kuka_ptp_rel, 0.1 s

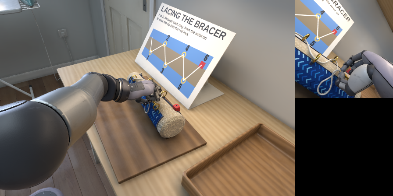R joints 137 57 33 126 30 68 -66, 545 -236 108, 47 -13 -88, 79 -39 48, 0, tips 15 32 90, 16 45 92, 6 37 56, -9 35 49. Torso joints 656. Base. Camera 208 -573 509, 52 57 -63, 74 -67 1

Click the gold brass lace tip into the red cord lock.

PTP_REL {A1 0.55, A2 1.17, A3 -0.76, A4 0.26, A5 -0.63, A6 -0.40, A7 -0.56}
SET_thumb({thumb_x 0.1, thumb_y -1.0, thumb_z 0.8})
SET_ring({ring_x 0.0, ring_y 0.0, ring_z 1.1})
